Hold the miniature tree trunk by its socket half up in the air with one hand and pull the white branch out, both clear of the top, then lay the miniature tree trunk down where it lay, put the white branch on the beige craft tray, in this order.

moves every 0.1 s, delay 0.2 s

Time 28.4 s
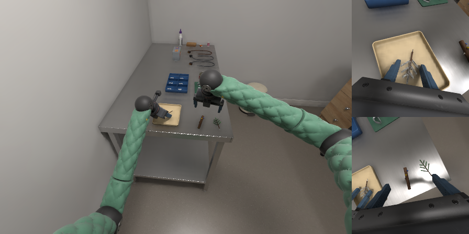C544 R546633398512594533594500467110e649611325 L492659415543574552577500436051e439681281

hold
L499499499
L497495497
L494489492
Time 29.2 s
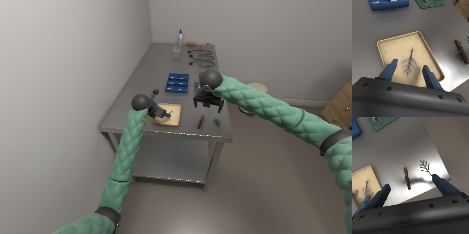C544 R546633398512594533594500467110e649611325 L489652411543574552577500436066e438681281

L490462485500501500540
L493471490500500500525
L495482494
L498492496
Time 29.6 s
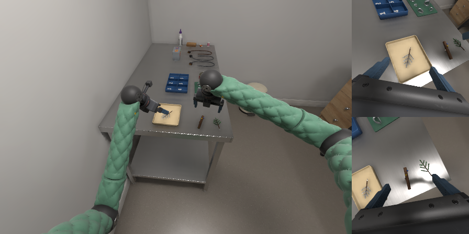C544 R547633398512594533594500467110e649611325 L484636403543574552577501436110e435679284

hold
hold
hold
hold
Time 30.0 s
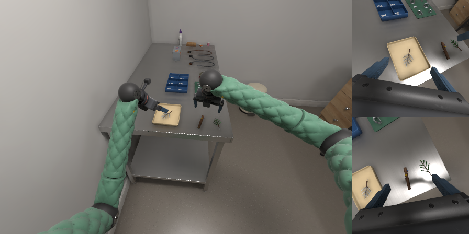C544 R546633398512594533594500467110e649611325 L483633402542574552577501436110e435679285

hold
hold
L499498499
hold
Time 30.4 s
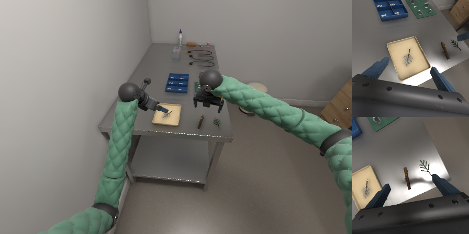C544 R546633398512594533594500467110e649611325 L483633402543574552577501436110e435679285

hold
hold
hold
hold
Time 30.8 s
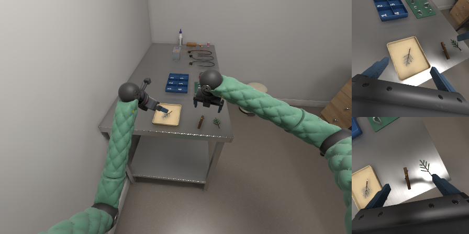C544 R546633398512594533594500467110e649611325 L483633402543574552577501436110e435679285

done
